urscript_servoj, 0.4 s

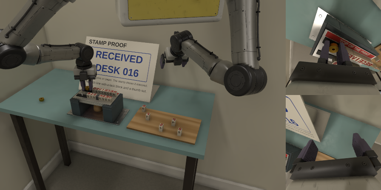R joints -34 1 -24 134 -24 -68 20, 261 -120 961, 57 0 -82, 0 -100 0, 94. L joints 1 52 -47 116 35 -76 -140, 276 290 870, -1 0 -100, -18 -98 0, 23. Torso joints 536. Base. Camera -754 218 1422, 84 -16 -52, -19 -98 0
servoj([-0.5856, 0.0256, -0.4242, 2.3312, -0.4161, -1.1955, 0.3508]) # right
rq_move(0) # right
servoj([0.0204, 0.9103, -0.8211, 2.0166, 0.6113, -1.3271, -2.4421]) # left
rq_move(193) # left
set_torso([0.536])
set_base([0.000, 0.000, 0.0000])

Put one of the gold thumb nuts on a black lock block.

servoj([-0.5846, 0.0259, -0.4236, 2.3320, -0.4148, -1.1968, 0.3501]) # right
servoj([0.1136, 0.9515, -0.9472, 2.0141, 0.6328, -1.2830, -2.8168]) # left
rq_move(218) # left
set_base([0.000, 0.000, -0.0001])
